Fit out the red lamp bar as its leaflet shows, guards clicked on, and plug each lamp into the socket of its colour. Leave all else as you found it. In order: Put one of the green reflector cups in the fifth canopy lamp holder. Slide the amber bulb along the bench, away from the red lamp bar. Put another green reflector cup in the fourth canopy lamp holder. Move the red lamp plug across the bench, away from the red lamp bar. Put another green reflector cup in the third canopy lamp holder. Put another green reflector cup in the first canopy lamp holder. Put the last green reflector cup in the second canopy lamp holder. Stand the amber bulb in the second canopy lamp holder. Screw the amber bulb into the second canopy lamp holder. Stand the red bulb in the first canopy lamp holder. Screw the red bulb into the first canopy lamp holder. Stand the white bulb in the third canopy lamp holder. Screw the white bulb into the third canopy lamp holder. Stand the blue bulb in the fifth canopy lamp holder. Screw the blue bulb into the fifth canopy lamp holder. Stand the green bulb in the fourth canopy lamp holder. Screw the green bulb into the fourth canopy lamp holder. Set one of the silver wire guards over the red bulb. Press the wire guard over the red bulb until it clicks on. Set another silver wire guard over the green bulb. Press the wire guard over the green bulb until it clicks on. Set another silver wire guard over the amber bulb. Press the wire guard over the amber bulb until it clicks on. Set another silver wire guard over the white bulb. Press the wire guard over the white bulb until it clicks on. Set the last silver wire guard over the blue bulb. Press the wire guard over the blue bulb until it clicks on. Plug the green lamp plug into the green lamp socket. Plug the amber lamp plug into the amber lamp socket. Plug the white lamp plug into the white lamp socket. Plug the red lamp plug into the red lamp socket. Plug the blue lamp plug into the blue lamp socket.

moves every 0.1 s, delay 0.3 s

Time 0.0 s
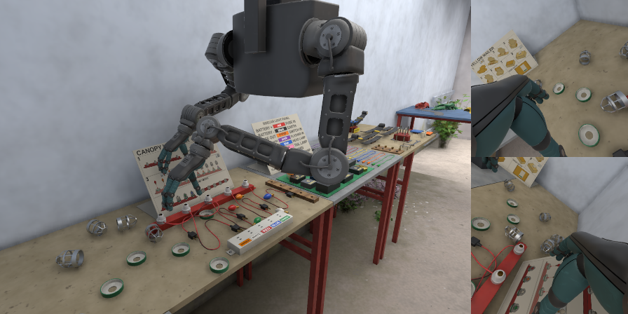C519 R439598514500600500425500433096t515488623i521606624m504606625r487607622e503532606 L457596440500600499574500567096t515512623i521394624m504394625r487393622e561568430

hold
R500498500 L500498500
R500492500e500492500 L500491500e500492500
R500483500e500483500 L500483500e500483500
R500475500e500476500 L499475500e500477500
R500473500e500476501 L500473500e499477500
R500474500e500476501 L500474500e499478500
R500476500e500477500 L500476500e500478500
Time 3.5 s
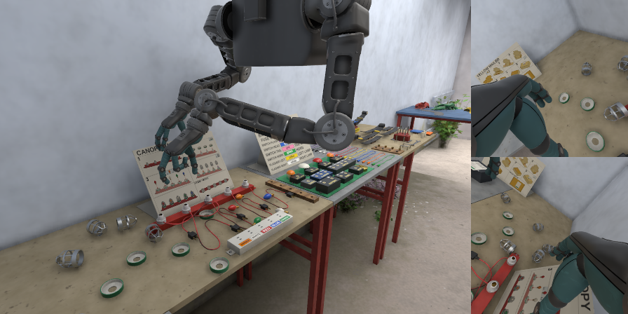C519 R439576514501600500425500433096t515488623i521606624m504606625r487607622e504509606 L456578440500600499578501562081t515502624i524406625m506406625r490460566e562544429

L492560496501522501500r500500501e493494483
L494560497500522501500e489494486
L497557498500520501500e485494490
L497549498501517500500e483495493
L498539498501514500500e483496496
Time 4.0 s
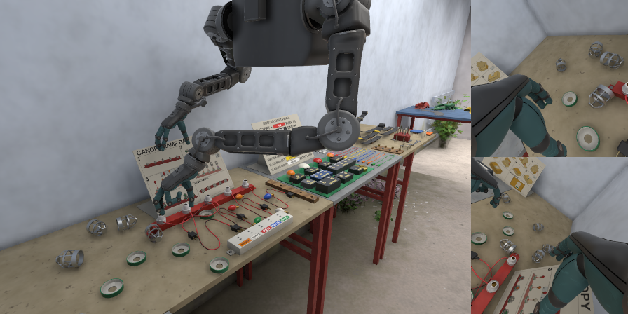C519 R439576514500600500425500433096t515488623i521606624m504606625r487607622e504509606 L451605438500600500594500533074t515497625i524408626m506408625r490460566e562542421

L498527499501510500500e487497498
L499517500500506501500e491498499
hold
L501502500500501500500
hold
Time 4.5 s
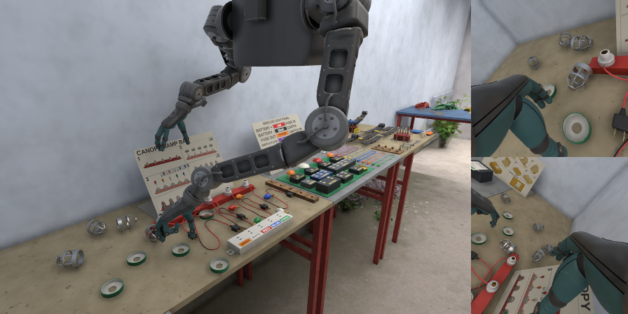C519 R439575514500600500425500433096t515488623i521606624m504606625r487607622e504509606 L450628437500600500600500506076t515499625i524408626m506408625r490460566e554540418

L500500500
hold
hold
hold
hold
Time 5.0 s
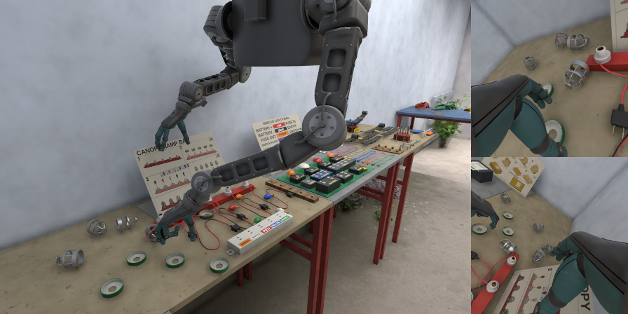C519 R439575514500600500425500433096t515488623i521606624m504606625r487607622e504509606 L450629437500600500600500503076t515499625i524408626m506408625r490460566e553540418

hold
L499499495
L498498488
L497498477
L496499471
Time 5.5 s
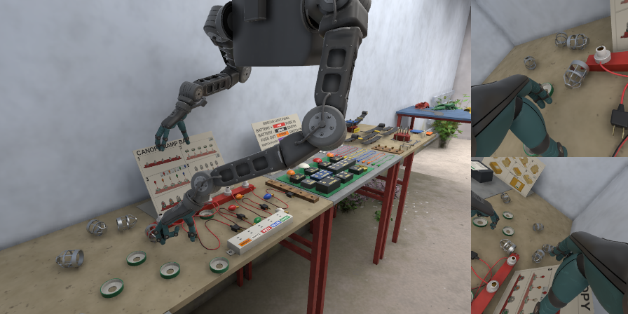C519 R439575514501600500425500433096t515488623i521606624m504606625r487607622e504509606 L450629437500600500600500503076t515499625i524408626m506408625r490460566e553540418

L495500468
L495501468
L497502474
L498502482
L499501492
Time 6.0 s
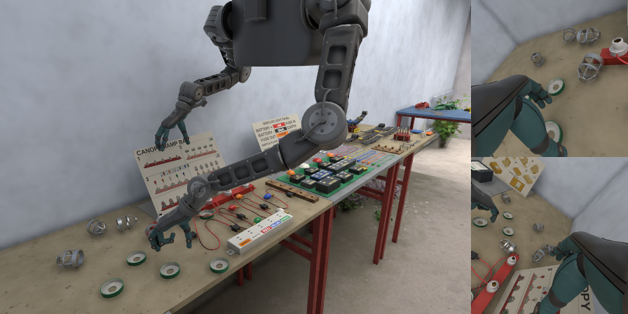C519 R439575514500600500425500433096t515488623i521606624m504606625r487607622e504509606 L448629426500600500600500503076t515499625i524408626m506408625r490460566e551537412

L499500497
hold
hold
hold
L500500497
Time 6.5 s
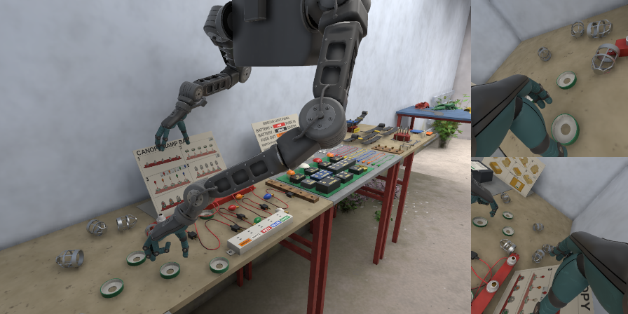C519 R439575514500600500425500433096t515488623i521606624m504606625r487607622e504509606 L447629418500600500600500503076t515499625i524408626m506408625r490460566e549535409

L499500494
L499500491499500500500
L498500491
L499501492
L498500492500499500500
L499500495
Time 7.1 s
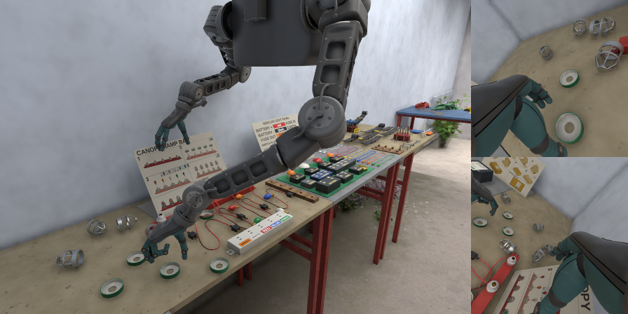C519 R439575514500600500425500433096t515488623i521606624m504606625r487607622e504509606 L447629416500600499600500503076t515499625i524408626m506408625r490460566e548534408

hold
hold
L499504503
L499509506
L499517511500501500500
L499522512
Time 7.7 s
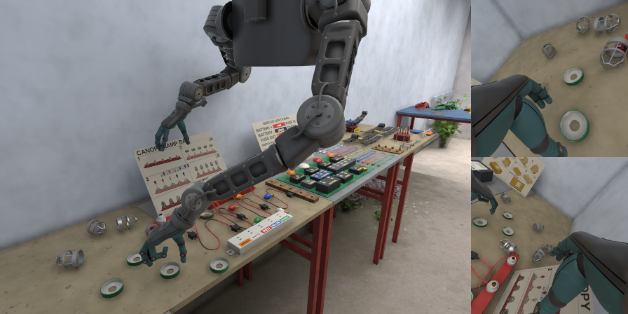C519 R439575514500600500425500433096t515488623i521606624m504606625r487607622e504509606 L447629413500600499600500504076t515499625i524408626m506408625r490460566e548533407

L498524511
L498522507
L500516503
L500510500
hold
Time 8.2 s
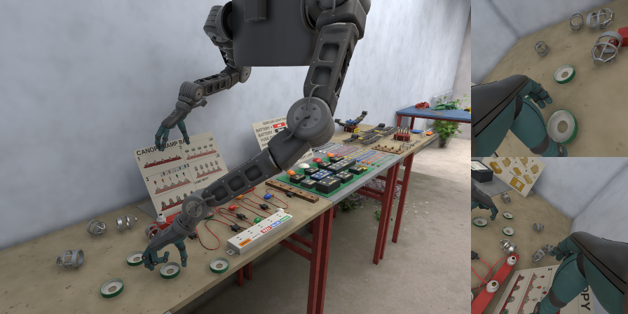C519 R439575514500600500425500433096t515488623i521606624m504606625r487607622e504509606 L446638418500600500600500503076t515499625i524408626m506408625r490460566e542535414

hold
hold
Lt500495500i500504500m500506501
L501501500501500499500t500489500i500511500m500512501
Lt500489500m500512500
L502502500t500489500i500510500m500512500
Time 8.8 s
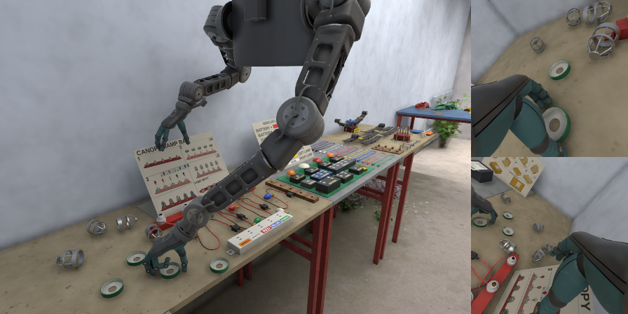C519 R439575514500600500425500433096t515488623i521606624m504606625r487607622e504509606 L446642418499600499600501503075t515499625i524408626m506409625r490460566e538535418

Lt500490500m500506500
Lt500501500i500500499m500501500
Lt501494499i500503499m500503499r500500498
Lt501486498i499507499m500507498r500500497
Lt501480497i499510499m500510498
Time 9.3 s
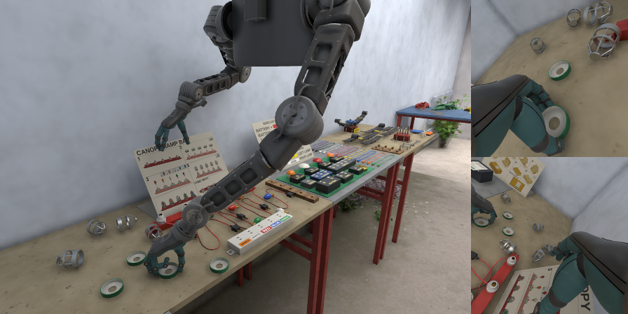C519 R439575514500600500425500433096t515488623i521606624m504606625r487607622e503509606 L445642418499600500600501503054t515488625i524419626m506420626r490460566e537535417

Lr500500497
Lt501480497i499512499m500512498r500500497
hold
Lr500500497
hold
hold
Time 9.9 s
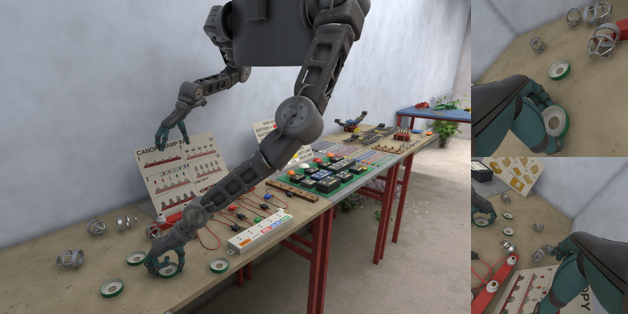C519 R439575514500600500425500433096t515488623i521606624m504606625r487607622e504509606 L445642418500600500600500503052t515487624i524420625m506420625r490460562e537535417

L502499500t502479497r500499497
L502495500
L502488500500501500500
L500480500500503500500r500499499
L500470499500507500500
L499461499501511500500
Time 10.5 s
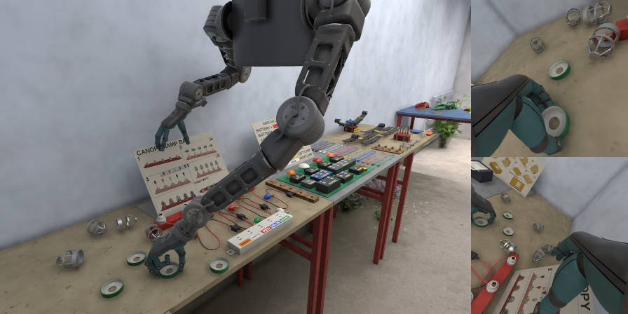C519 R439576514501600500425500433096t515488623i521606624m504606625r487607622e503509606 L446642418500600500600500503052t515487624i524421625m506421625r490459557e539535417

L500459500501514500500t501479497r500499499e508478461
L501462500501514500500
L501471501501512500500
L501480500501508499500
L500490501501504499500
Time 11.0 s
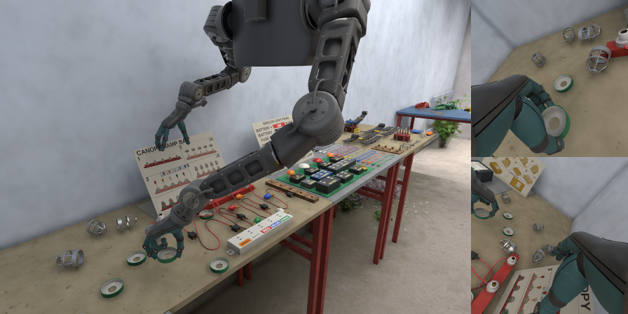C519 R439575514501600499425500433096t515488623i521606624m504606625r487607622e503509606 L446626418500600500599500490052t515487624i524421625m506421625r490458556e545530403

L499496501501502500500
L500500500
hold
hold
B497500497
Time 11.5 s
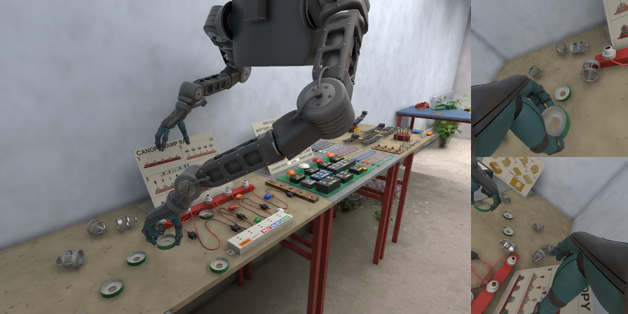C519 R439575514501600500425500433096t515488623i521606624m504606625r487607622e504509606 L446617419500600501597500477052t515487624i524421625m506421625r490457556e546524396

B487500490
B472500479
B457499468
B445498459
B438496453
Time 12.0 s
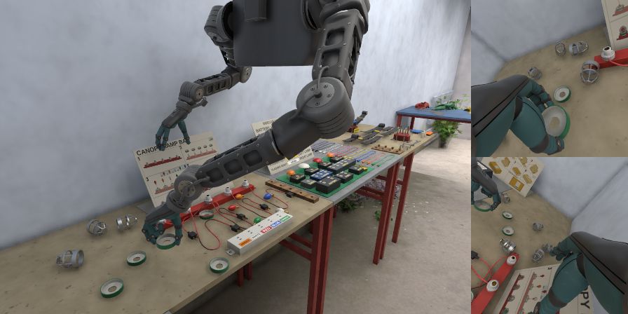C519 R440575515500600499425500434096t515488623i521606624m504606625r487607622e506509608 L446617420500600501597500476052t515487624i524421625m506421625r490457556e546524396

B435494451
B437492452
B443491456
B453491463
B465493473
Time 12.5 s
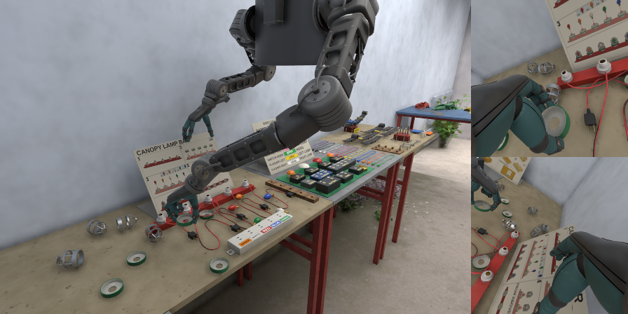C519 R463575547501600500416500445096t515488623i521606624m504606625r487607622e540509629 L455617452500600502593500462052t515487624i524421625m506421625r490457556e551524414

B480495484
hold
hold
hold
hold
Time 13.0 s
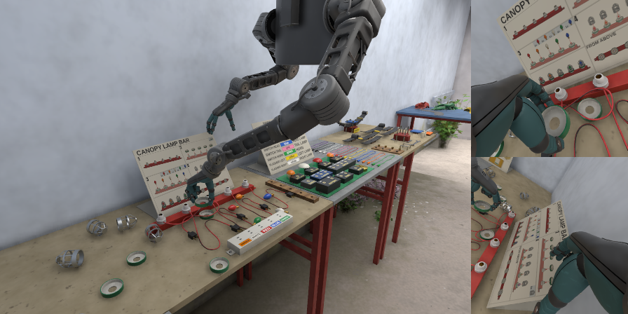C519 R484576573500600499410500455096t515488623i521606624m504606625r487607622e570509645 L465618479501600501588500452052t515487624i524421625m506421625r490457556e555524430

hold
hold
hold
L503498504
L506496509
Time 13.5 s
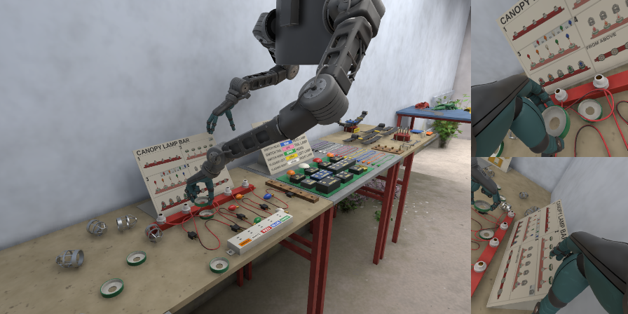C519 R483575572500600499410500456096t515488623i521606624m504606625r487607622e570509645 L464617479500600501588500452052t515487624i524421625m506421625r490457556e555524430

L511492516
L515488523
L522485533
L526485540
L529486545500499500500
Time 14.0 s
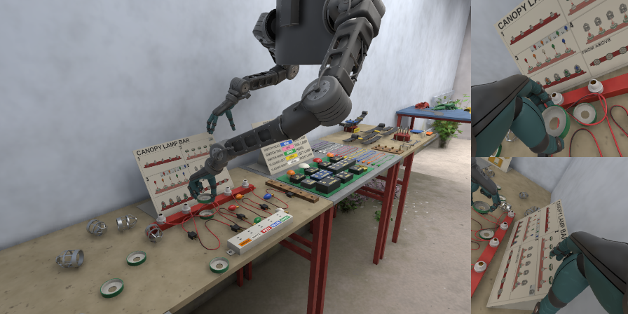C519 R483575572500600499410500456096t515488623i521606624m504606625r487607622e570509645 L467615483500600501588500452052t515487624i524421625m506421625r490457556e557525430

L529488547
L530491549
L530494550
L530496550e511515522
L530497550
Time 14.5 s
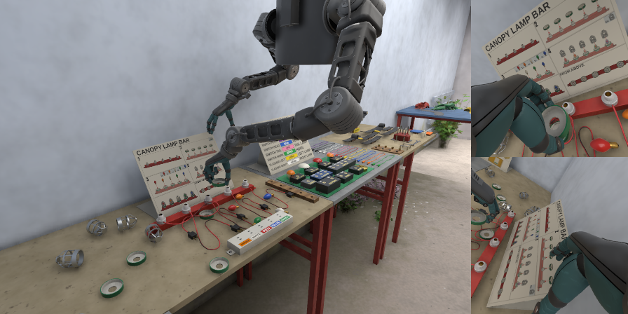C519 R483575572500600499410500456096t515488623i521606624m504606625r487607622e570509645 L481609504500600501588500453052t515487624i524421625m506421625r490457556e566532434

L530499549
L531501549
L530504548
L527506545
L523508539e507508527
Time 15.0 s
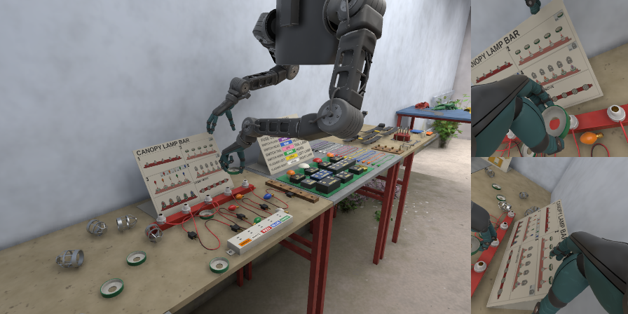C519 R483575572500600500410500456096t515488623i521606624m504606625r487607622e570509645 L495607529500600501588500453052t515487624i524421625m506421625r490457556e572540446

L519508532
L513506521
L509504514
L504501506
L501500503
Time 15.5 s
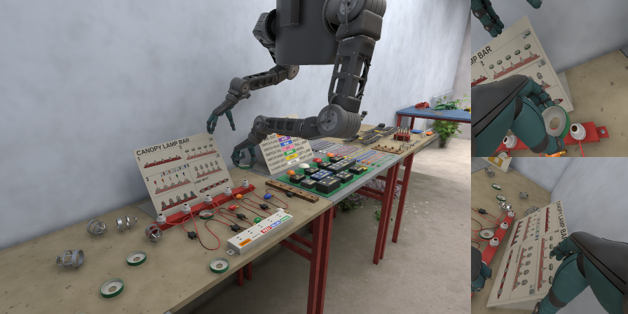C519 R483575572500600500410500456096t515488623i521606624m504606625r487607622e570509645 L507610549500600501588500453052t515487624i524421625m506421625r490457556e577545460

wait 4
L500500499
L499500499
L499500499
hold
hold
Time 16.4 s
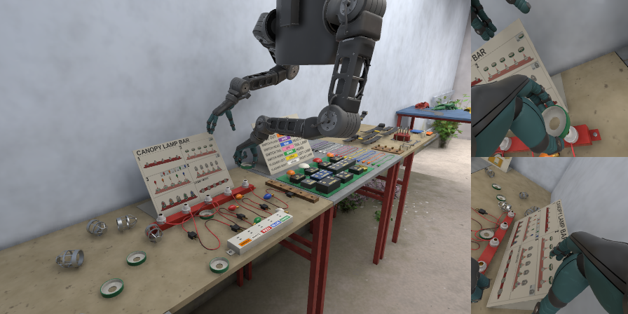C519 R483575573500600499410500456096t515488623i521606624m504606625r487607622e570509645 L509611552501600501588500453052t515487624i524421625m506421625r490457556e578545463

L500504500
L499509500
L498517500
L496523500
L496527500500500501500
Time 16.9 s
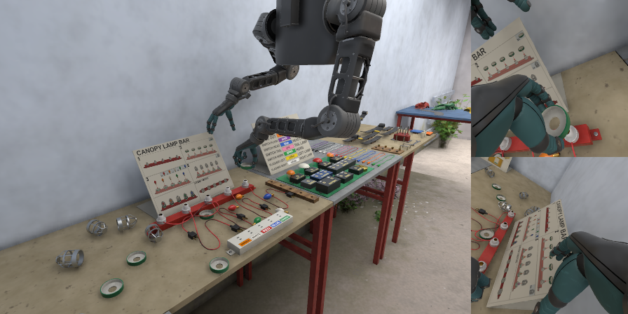C519 R483575572500600499410500456096t515488623i521606624m504606625r487607622e570509645 L508612551501600501588500453052t515487624i524421625m506421625r490457556e578545463

L496528501
L497527501
L498524500
L499519500
L501515500
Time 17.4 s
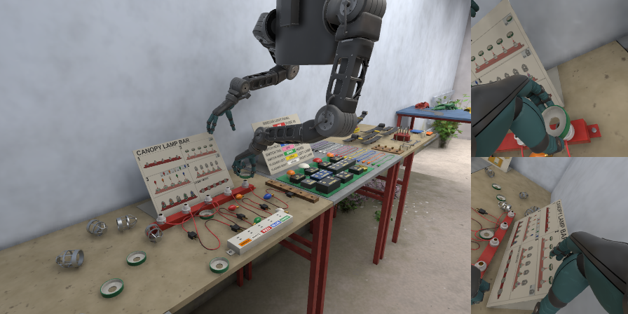C519 R483575573500600500410500456096t515488623i521606624m504606625r487607622e570509645 L507624551500600501588501453052t515487624i524421625m506421625r490457556e577546467

L500509500e496499503
L500506500
hold
hold
hold
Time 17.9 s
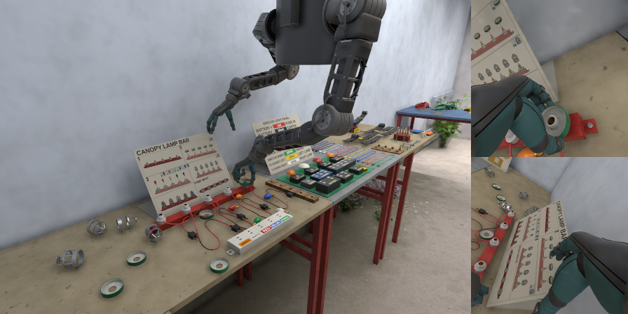C519 R483575573500600500410500456096t515488623i521606624m504606625r487607622e570509645 L506632552500600501588501453052t515487624i524421625m506421625r490457556e576546472

hold
R498498498499499503500 Lt500489499i499506500m501505499
R496495496497498506500 Lt499500500i500501500m500501500
R493492492494496511500 L500499500t500502500i500498500m500498500
R490489488491495516500 L500496500t500504500i500496500m500496500
R486487484488493521500 L500492500t501509500i500489500m500489500r500501502
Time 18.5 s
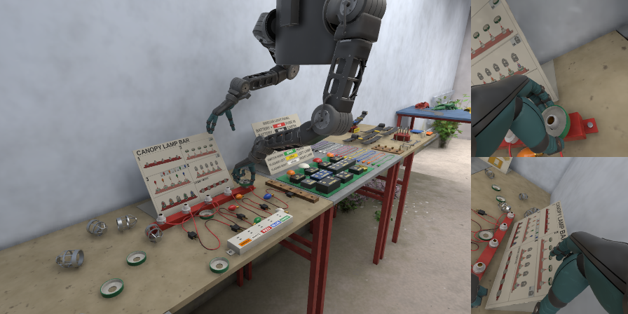C519 R483575572498600499411497455096t515488623i521606624m504606625r487607622e570509645 L506633552500600501588501453052t515488624i524420626m506421625r490457556e575546472

R483485481486492524500 L500487499501499500500t500511500i500488500m500488500r500502506
R483486483487492523500 L499482499501496500500t500507500i500492500m500491500r500502508
R485488485488494520500 L500478499502492500500r500502506
R489492490491496514500 L500478501502490501500r500501505
R493495493493497509500 L501481500502490501500t500499500
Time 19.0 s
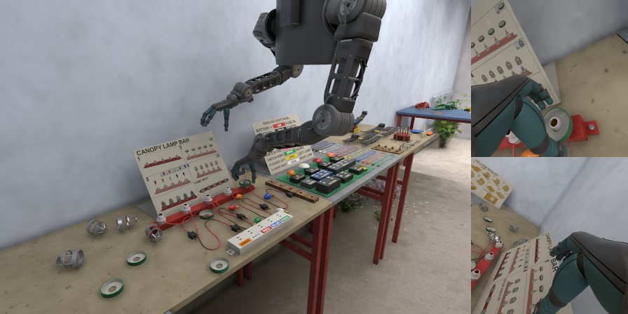C519 R475568564468592479423462450096t515488623i521606624m504606625r487607622e575507643 L506629551500600502589501454075t515498625i524409626m506409625r490459559e576546470

L500486500502491500500
L500490500502493500500
R500500500 L500495500501496500500
hold
hold
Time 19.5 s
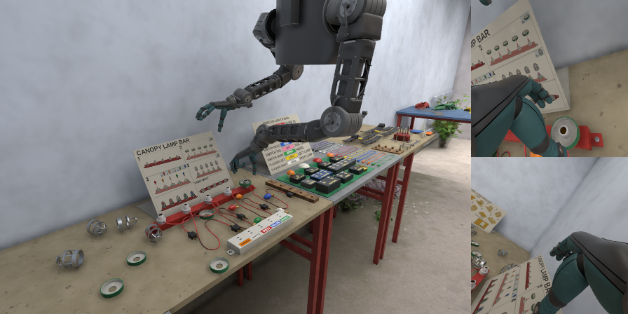C519 R470565559454582466434442451096t515488623i521606624m504606625r487607622e575510641 L506620551499600505595503468077t515499624i524408626m506407625r490460566e582546470

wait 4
R499500500 L500500501
hold
hold
hold
B500500499
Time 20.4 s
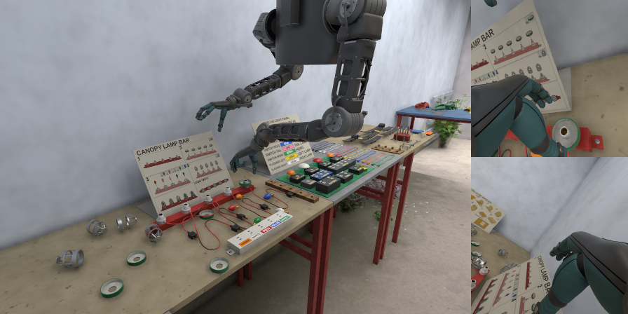C519 R470565559454582466434443451096t515488623i521606624m504606625r487607622e575510641 L506619551498600506595503470076t515499624i524408626m506407625r490460566e584547471

B497499492
B492498477
B485496460
B479493445
B474491434
B472489426
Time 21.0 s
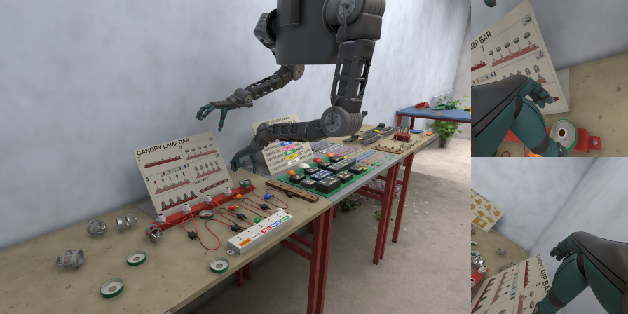C519 R471565563453582467433443453096t515488623i521606624m504606625r487607622e578510642 L507619554499600506595503468076t515499624i524408626m506407625r490460566e583547471

R501501499 B472488424
B474487426
B477487434
B481487445
B487490459
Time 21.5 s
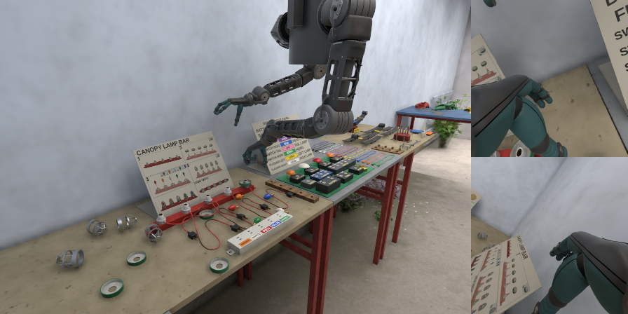C519 R490565594447582478424443469096t515488623i521606624m504606625r487607622e612510647 L523619577500600506585503448076t515499624i524408626m506407625r490460566e578547479

B493494476
hold
hold
hold
hold
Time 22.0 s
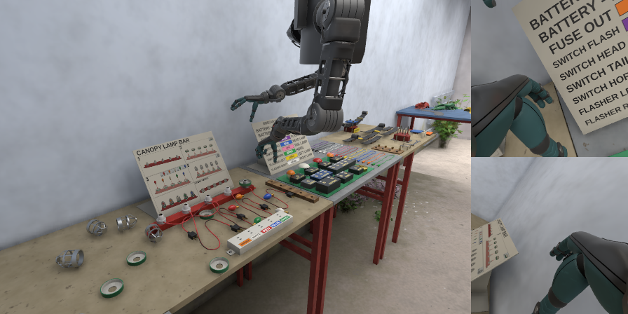C519 R508565616444582488420443483096t515488623i521606624m504606625r487607622e637510647 L538619594501600506575503433076t515499624i524408626m506407625r490460566e574547488

hold
L498499496501497500500
L495497490502493500500
L491496482503488500500
L488495475504483500500
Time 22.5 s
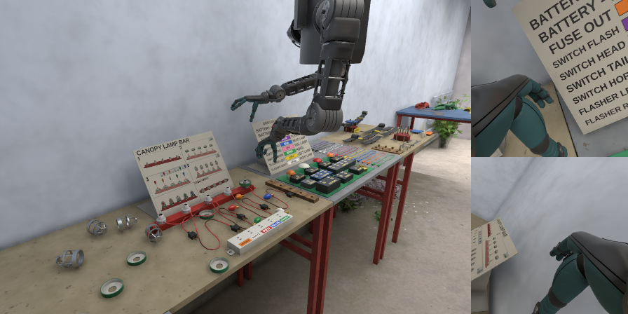C519 R508565616444582488420443483096t515488623i521606624m504606625r487607622e636510647 L537619594501600506575503434076t515499624i524408626m506407625r490460566e574547488

L483494466505476500500
L479495458507470500500e528498481
L476498454508467501500e528497483
L475501452507466503500e527496488
L475504452507466504500e526497494
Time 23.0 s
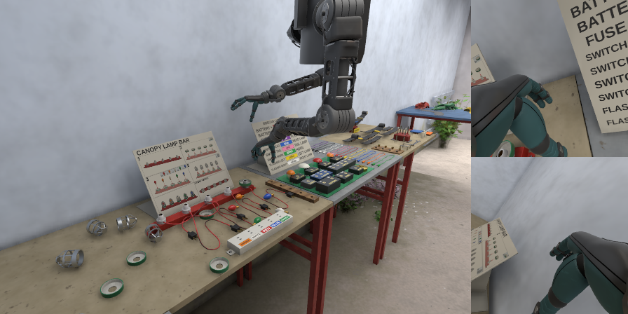C519 R508565616444582488420443483096t515488623i521606624m504606625r487607622e636510647 L531616582498599513591507458076t515499624i524408626m506407625r490460566e582547482

L475506452507465505500e522497499
L475510451506465505500e517498504
L476513453505465506500e512499510
L477517456505466507500e506501516
L478519460504467507500e499502520
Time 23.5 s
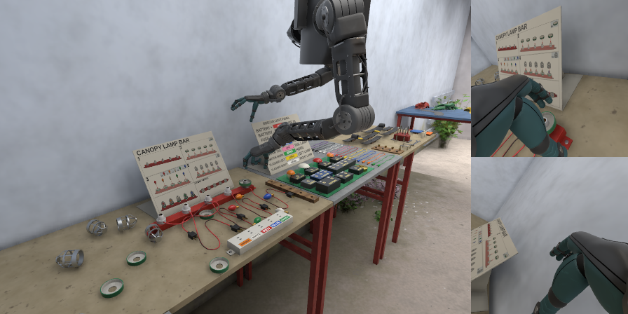C519 R508565616444582488420443483096t515488623i521606624m504606625r487607622e636510647 L519617558482596521597514517076t515499624i524408626m506407625r490460566e595545476

L482519466503471506500
L485516474502477505500
L490512482501484504500
L493508488500489502500
L497504494
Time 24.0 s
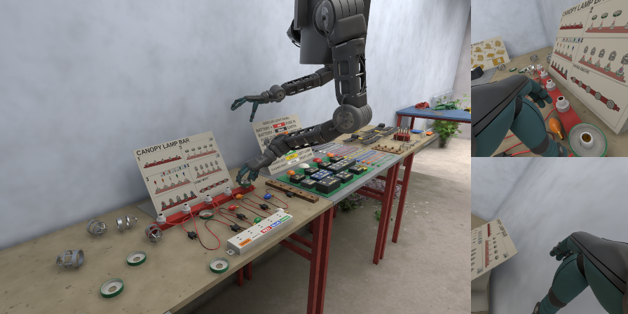C519 R508565616444582488420443483096t515488623i521606624m504606625r487607622e637510647 L508626537462592513572520566076t515499624i524408626m506407625r490460566e597545484

L499502498500498500500
hold
L500500500
hold
L500502501t500495500i499504500m500505500
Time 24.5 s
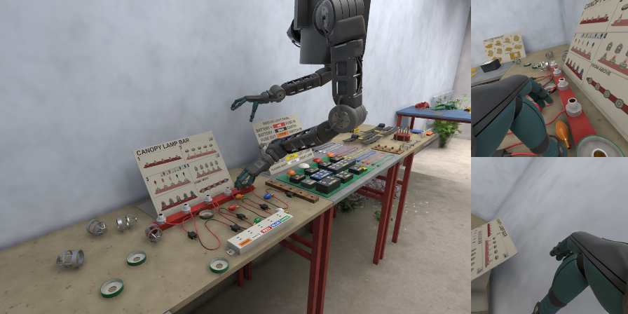C519 R508565616444582488420443483096t515488623i521606624m504606625r487607622e637510647 L505629532458591508562522575076t515499624i524408626m506407625r490460566e594546488

L499507501
L496514502m500505500
L494519502500499501500t500497500i500504500m500503500
L492521503499499501500t500496500i500501500
L492520502t500498500i500502500
L493516502t500494500i500502500m500504500
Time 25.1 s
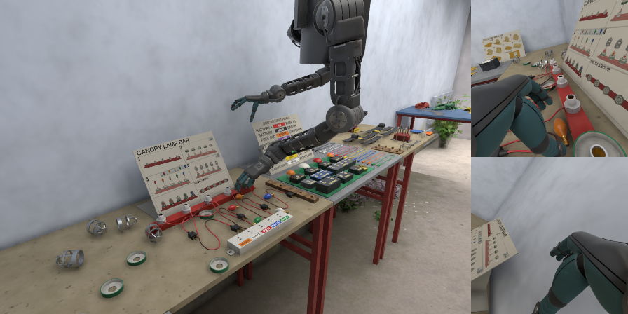C519 R508565616444582488420443483096t515488623i521606624m504606625r487607622e637510647 L505633533458591508562522575068t515494624i523411626m506412625r490460566e593546490

L495511500t500501500i500501500m500501500
L498507501t500501500
L499504500i500501500
hold
hold
